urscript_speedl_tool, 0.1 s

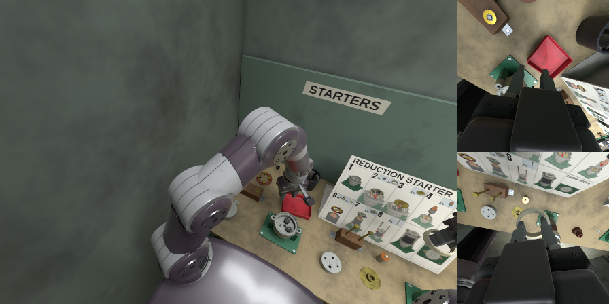R 592 549 150, 1 100 1, 100 -1 -8, 33. L 234 669 356, 10 99 6, 98 -11 18, 35. Base. Camera 794, 0 75 66, 100 0 0

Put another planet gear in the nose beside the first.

speedl(in_tool([-0.004, -0.002, -0.003, 0.00, 0.00, 0.00]), a=5) # right
rq_move(58) # right
speedl(in_tool([0.203, 0.041, 0.081, -0.19, 0.14, 0.64]), a=5) # left
rq_move(151) # left
set_base([0.000, 0.000, 0.00])
